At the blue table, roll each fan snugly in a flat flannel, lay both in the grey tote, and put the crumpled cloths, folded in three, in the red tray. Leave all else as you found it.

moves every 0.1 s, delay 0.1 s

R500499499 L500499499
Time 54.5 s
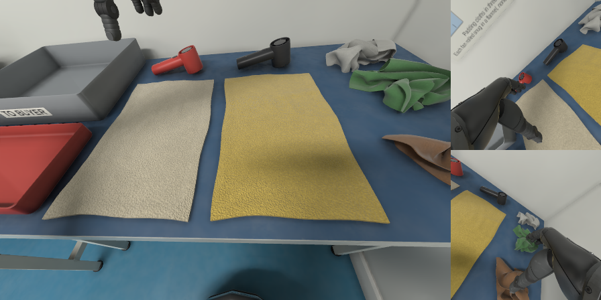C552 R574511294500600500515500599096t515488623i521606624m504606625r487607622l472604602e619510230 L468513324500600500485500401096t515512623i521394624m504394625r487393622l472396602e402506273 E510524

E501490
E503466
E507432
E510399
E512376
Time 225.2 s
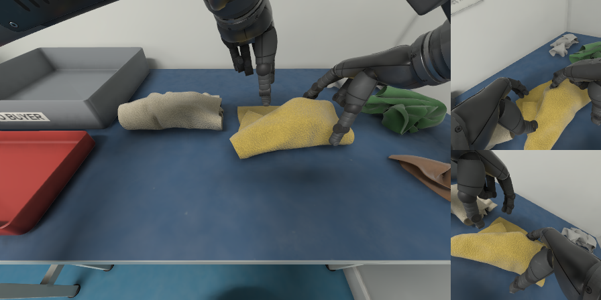C548 R547547314474597500493498600096t515488623i524606624m506606625r490540566l478539559e624523245 L520536322529596495483500401060t515491625i523416625m507416625r490459566l479461560e428510275 E500520

R501490489498500500500
R501491488498500500500
R500492488
R500493488498500500500
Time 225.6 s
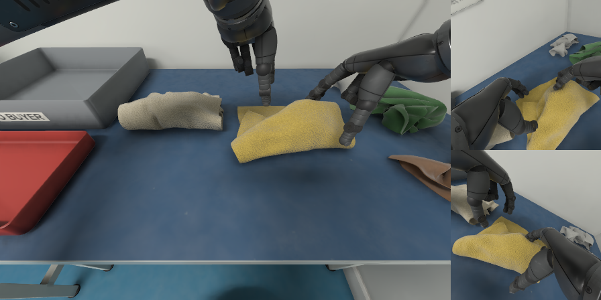C548 R548543310474597498493500600096t515488623i524606624m506606625r490540566l478539559e624522244 L520536322529596495483500401060t515491625i523416625m507416625r490459566l479461560e428510275 E500520

R500494487
R501495487498500500500i500499500
R501497487e502505499
R501498488498500500500
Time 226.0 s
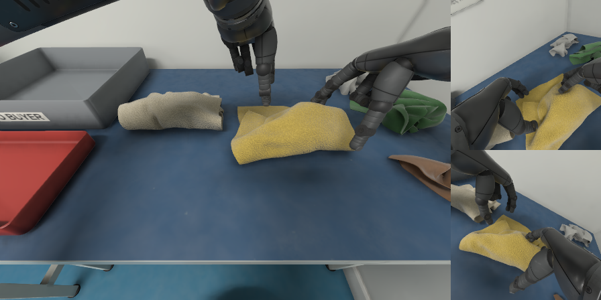C548 R548541306474596496493502600096t515488623i524606624m506606625r490540566l478539559e625521242 L520536322529596495483500401060t515491625i523416625m507416625r490459566l479461560e428510275 E500520

R500499487
R500498487498499500500
R500498486498499499500
R500499487498500499500
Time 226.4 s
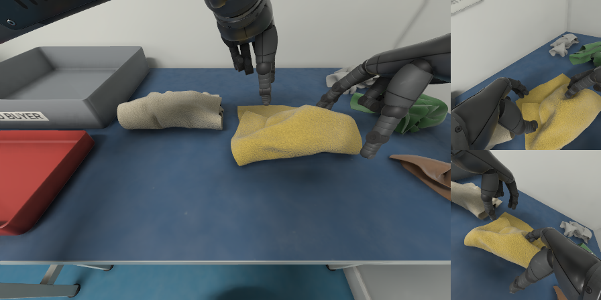C548 R549541301474596494493504600096t515488623i524606624m506606625r490540566l478539559e626522241 L520536322529596495483500401060t515491625i523416625m507416625r490459566l479461560e428509275 E500520

R500499489
R500499492499500500500i500498500
Ri500497501
R499499497i500500501
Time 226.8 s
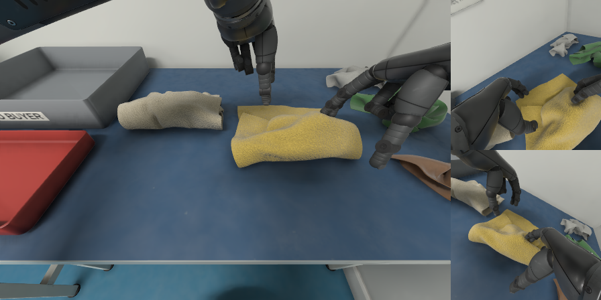C548 R549541297474596492493506600096t515488623i524605624m506606625r490540566l478539559e627523239 L520536322529596495483500401060t515491625i523416625m507416625r490459566l479461560e428510275 E500520

Ri500502500
hold
hold
hold
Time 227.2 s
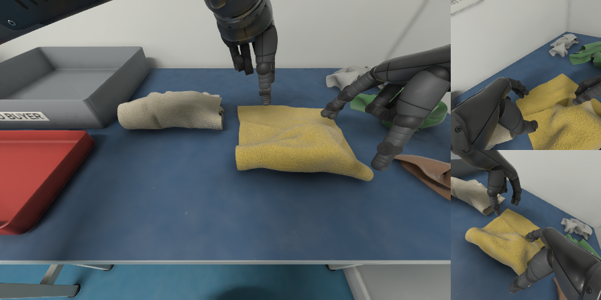C548 R549541296474596492493507600096t515488623i524606624m506606625r490540566l478539559e627523239 L520536322529596495483500401060t515491625i523416625m507416625r490459566l479461560e428510275 E500520

hold
hold
R497495507500500499500t500505501i500492501m500495500 L494498500500501501500
R494491515499500498500t500510501i500486501m500490500 L489497501500502503500
R490487525498500496500t500511501i500486501m500488500 L482495502501503504500
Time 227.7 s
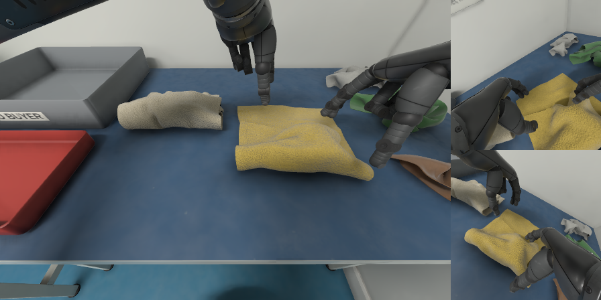C548 R549540298475596492493507600096t515491624i524601625m506603625r490540566l478539559e627522240 L519535322528596495482500402060t515491625i523416625m507416625r490459566l479461560e428510275 E500520

R488486531498500495500t500513500i500488500m500488500 L477494503501505505500
R488487534499501494500t500512500i500495500m500488500 L476494503501505505500
R488490533499501494500t500506500i500496500m500495500 L476494504501505505500
R489492529498501494500t500505500i500497500m500495500 L479495503501505505500
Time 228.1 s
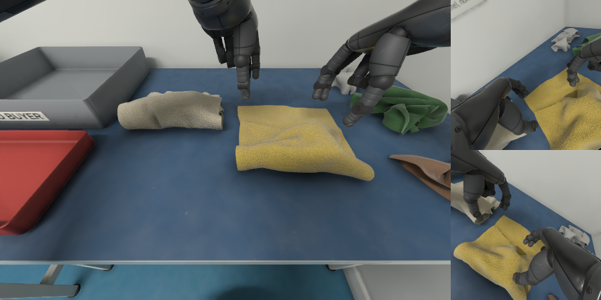C548 R545536310481598489494510599066t515506624i523587626m506588625r490540566l478539559e619517249 L511534324521598495477500403060t515491625i523416625m507416625r490459566l479461560e424510274 E500520

R490494525498500495500t500505500i500498500m500499500 L480495503501505505500
R490495521498500495500t500513500i500495500m500495499r500501498l501500498 L482497502501504505500
R491498517499501496500t500503500i500499500m500498500r500501500l501500500 L483498502502503504500
R492500513499501496500t500497500m500499500l500500501 L485498501502503504500
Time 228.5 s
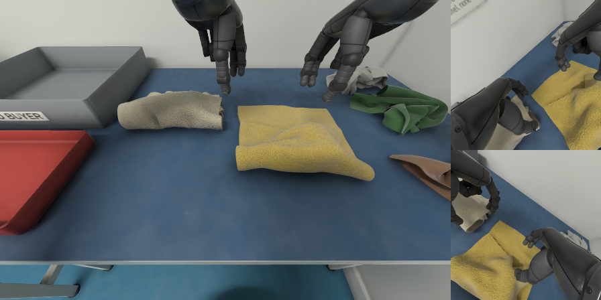C548 R542534320488598486495514599054t515515624i523583626m506584625r490540565l479539558e609513258 L503533325514599495471499404060t515491625i523416625m507416625r490459566l479461560e420510273 E500520

R493502510498501496500r500500501 L486498501502503504500
R493505509498500496500i500501500 L488498501501503504500e497498498
R493509508498500497500 L488498502501502504500
R494514507498500497500 L489499502501502504500
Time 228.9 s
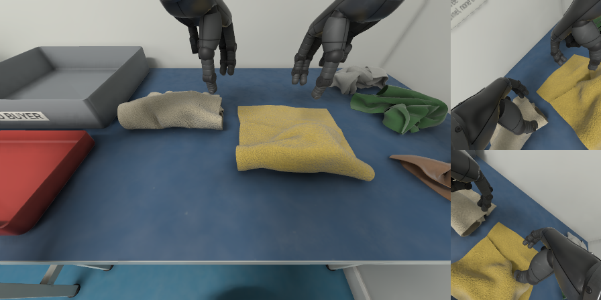C548 R539536324493598483497517599059t515510624i523584626m506584625r490541566l478539560e603511262 L498533326509600497467500405060t515491625i523416625m507416625r490459566l479461560e418510272 E500520

R494518506497501497500 L489499501502502504500
R495521506497501497500 L490499501502502504500
R495523505497501497500 L491499501501502503500
R495527504498500497500e494507508 L492499501501502503500
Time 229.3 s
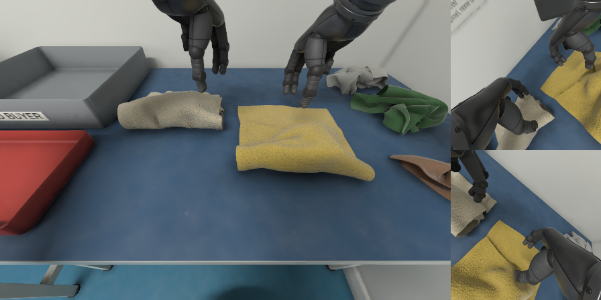C548 R537543327497598479498521598059t515510624i524584626m506584625r490541566l478539560e600513265 L494533327504600499465500406060t515491625i523416625m507416625r490459566l479461560e416510271 E500520

R496528503498500497500 L494499501501501503500
R497525501498500498500 L496498500
R498519500 L498498499501500502500
R499510499499500500500 L499499499
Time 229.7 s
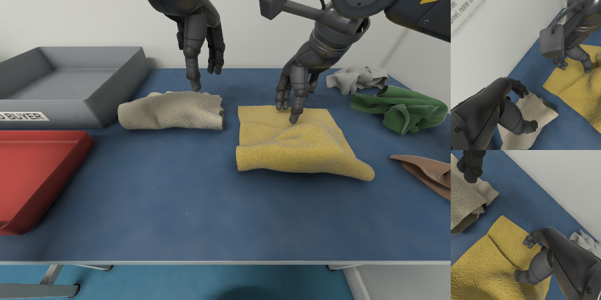C548 R536554328500597476499524597059t515510624i524584626m506584625r490541566l478539560e599516268 L492533328501600499464500407060t515491625i523416625m507416625r490459566l479461560e416510271 E500520

L499499499
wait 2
R499500499
R499501499
R500502498
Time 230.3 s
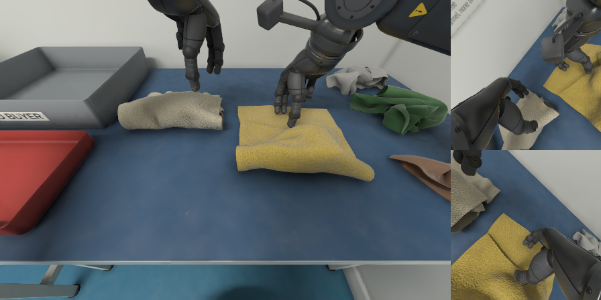C548 R536556328500597476499524597059t515510624i524584626m506584625r490541566l478539560e599517268 L492533328500600500464500407060t515491625i523416625m507416625r490459566l479461560e416510271 E500520

R500502498
R500502498
R500503498
R500503498
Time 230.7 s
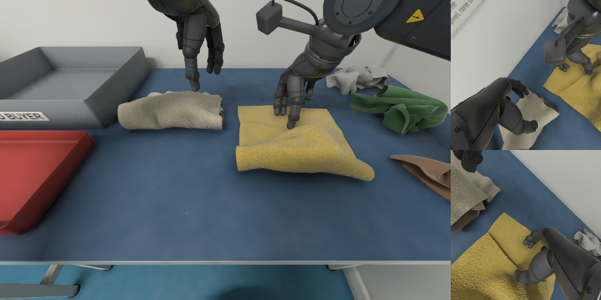C548 R536557327500597476499524597060t515510624i523584626m506584625r490541566l478539560e599517268 L492533328500600500464500407060t515491625i523416625m507416625r490459566l479461560e416510271 E500520

R500503498
R500503498
hold
hold
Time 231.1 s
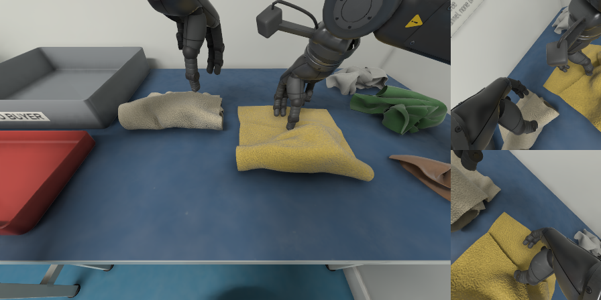C548 R536557328499597477499523597060t515510624i523584625m506584625r490541566l478539560e600518268 L492533328500600500464500407060t515491625i523416625m507416625r490459566l479461560e416510271 E500520

R500503499
R500503501
R500503504500500499500i501500500
R500503506
R500503509501500500500m500503501
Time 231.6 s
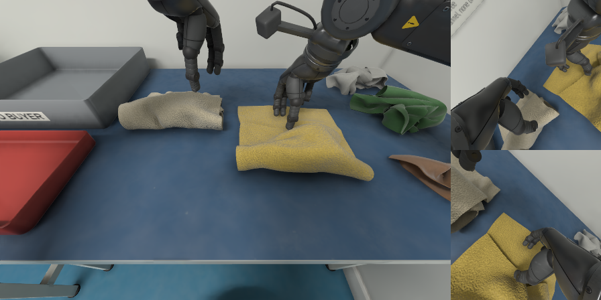C548 R536558329500597477499523597057t515509624i524581625m506582625r490541566l478539560e600518269 L492533328500600500464500407060t515491625i523416625m507416625r490459566l479461560e416510271 E500520

R500503511501500500500i501505500m500504501
R500503513501500500500i501508500m500506501
R500504513501500499500i500509500m500507501
R500504514502500500500i500511500m500508501
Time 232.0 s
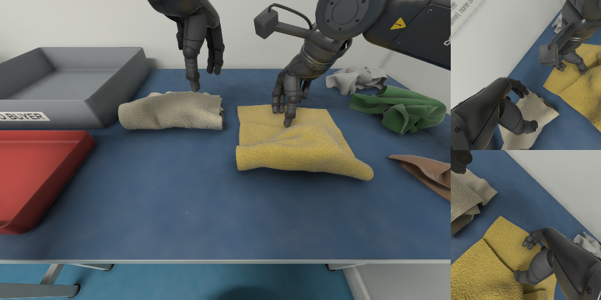C548 R536558333500598479499521598055t515509624i524578625m506580625r490541566l478539560e598519270 L492533328500600500464500407060t515491625i523416625m507416625r490459566l479461560e416510271 E500520

R500505515502500500500i500512500m500509501
R501505516502501500500i501514500m501511501
R501505516502501499500i501515500m501511502
R501505516502500499500i501517500m501512502
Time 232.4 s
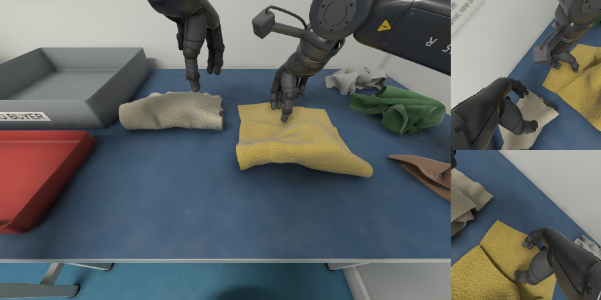C548 R536559338499598481499518598055t515509624i523578625m506580624r490541566l478539560e596520272 L492533328500600500464500407060t515491625i523416625m507416625r490459566l479461560e416510272 E500520

R501505516502500500500i501518500m500513502
R501505516502500500500i501519500m500513502
R501505516i502519500m500514502
R501505515501501500500i502519499m500514501
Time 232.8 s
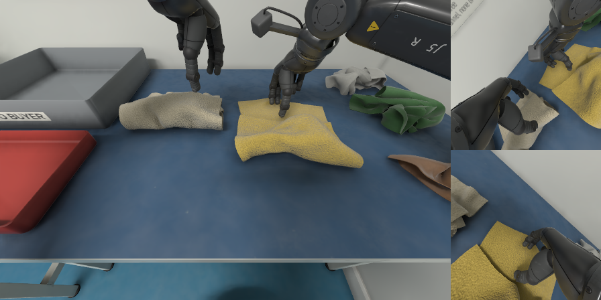C548 R536559344500599485499515599057t515509624i523580625m506582625r490541566l478539560e594520273 L492533329500600500464500407060t515491625i523416625m507416625r490459566l479461560e416510272 E500520

R501505512501501500500i502519499
R501506509i502519498m500513501
R501505506500500499500
Ri502518498
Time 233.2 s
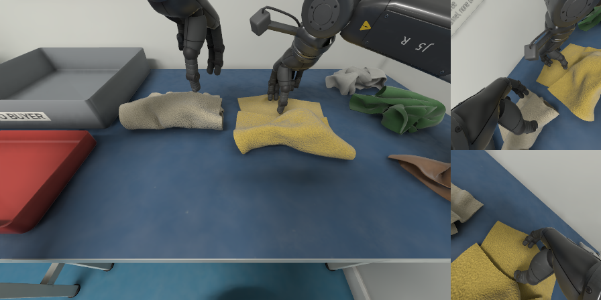C548 R536559347499599487499513599060t515509624i524584626m506585625r490541566l478539560e592521274 L492533329500600500464500407060t515491625i523416625m507416625r490459566l479461560e416510272 E500520

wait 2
Rm500510501
Ri501514498
Rm500509501
Rt500496500i501518497m500514500
R501501500498500500500t500490500i501524496m500521499
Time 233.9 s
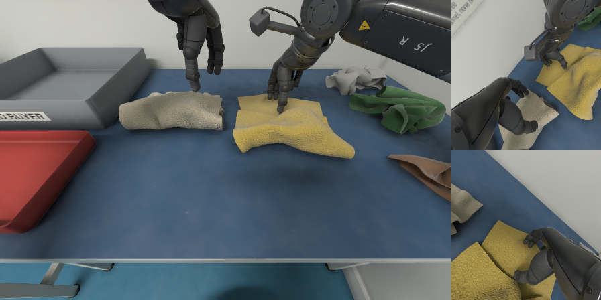C548 R536558347500599487499513599062t515509624i524587625m506586625r490541566l478539560e592521274 L492533328500600500464500407060t515491625i523416625m507416625r490459566l479461560e416510272 E500520

R501496499497500500500t500486500i501525494m500528497
R501492498496501500500i500521494m500528497
R500489497495500500500i500510497m500521497
R499487495495500500500i499491504
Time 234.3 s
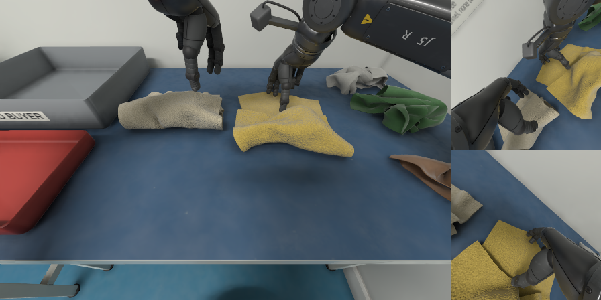C548 R536557347500599484499516599096t515496624i525615620m506607624r490541566l478539560e591520274 L492533328500600500464500407060t515491625i523416625m507416625r490459566l479461560e416510271 E500520

R499488493494500500500t500503501i499484507m500500501
R499491492493500499500t500510501i499481506m500487503r500500498l501500498
R500494492492500499500t500499500i500491502m500488503r500499500l501500500
R499495491491500500500m500489501
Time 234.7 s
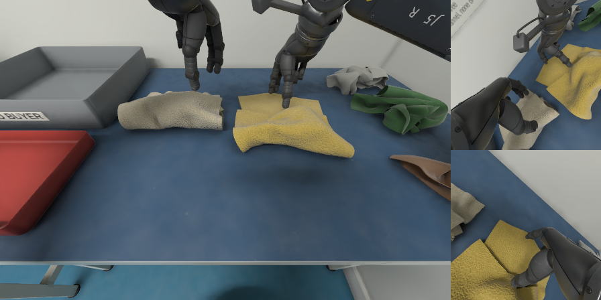C548 R536553344500597477500523597094t515498625i524602625m506613624r490541566l479539560e588518274 L492532328500600500464500407060t515491625i523416625m507416625r490459566l479461560e416509271 E500520

R499495489490500500500m500495500r500500501l500500501
R498496488489500500500i500501500m500495500
R498496487489500500500
R498497488490500500500
